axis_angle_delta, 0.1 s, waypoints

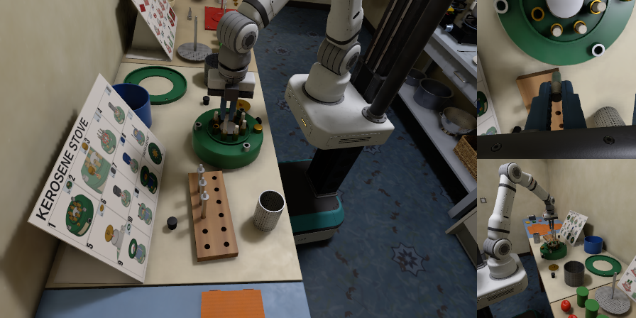R 499 241 204, 0 0 -100, -98 18 0, 10. Base. Camera 683 846 722, -25 -63 -73, -96 23 13

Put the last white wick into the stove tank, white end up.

position: 0.7 -6.4 -1.4; rotation: -0.05 0.01 1.00 5.9; gripper: 0.0
